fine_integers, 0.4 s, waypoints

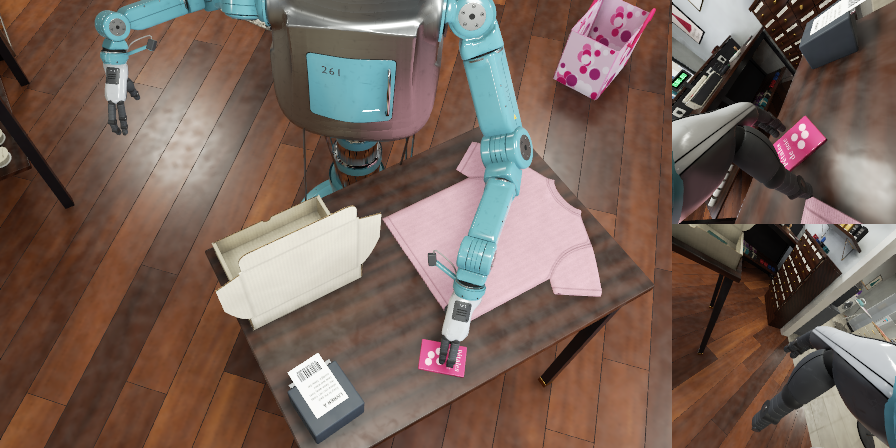R 140 -577 121, 0 0 -100, 100 0 0, 96, tips 15 -12 123, 21 106 124, 4 106 125. L 606 281 45, 1 -1 -100, -100 8 -1, 87, tips 15 4 124, 21 -98 126, 4 -98 126. Base. Camera 1115 142 1334, -51 -10 -86, -15 99 -2
14002,-57730,12106,-22214,-22212,11,9600,1502,-1200,12308,2122,10561,12426,403,10631,12533,60564,28100,4534,-21257,23047,-229,8721,1502,446,12429,2066,-9781,12565,406,-9769,12572,0,0,0

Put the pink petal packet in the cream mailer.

13996,-57729,12104,-22220,-22209,-4,9600,1500,-1198,12309,2123,10560,12426,403,10630,12534,63654,27693,3297,-21578,22676,-232,8725,1496,484,12427,2061,-9749,12568,411,-9783,12572,13,-13,-1
